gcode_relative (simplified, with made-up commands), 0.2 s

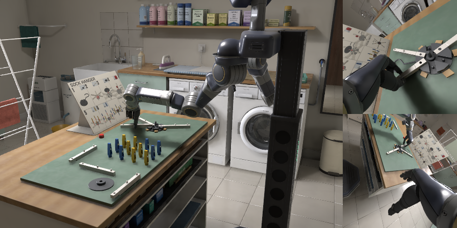R 270 -402 172, 0 0 -100, 71 71 0, 96, tips 15 -12 123, 21 106 124, 4 106 125, -13 107 122, -28 104 102. L 629 16 42, 8 -1 -100, -45 89 -4, 3, tips 16 -33 124, 17 -57 126, 6 -45 63, -11 -43 56, -22 -42 51. Base. Camera -248 1390 603, 42 -86 -30, -90 -43 -1

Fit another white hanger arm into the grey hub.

T2 G91 G1 X-0.3 Y0.7 Z-1.4 A-0.2 B-0.3 C5.0 S0.0
